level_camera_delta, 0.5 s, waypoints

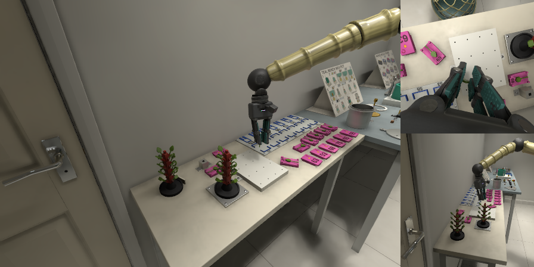R 222 389 672, 4 96 -27, -100 1 -10, 17. Camera 506, -3 46 89, 100 7 0

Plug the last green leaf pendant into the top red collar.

R481468486516603495483
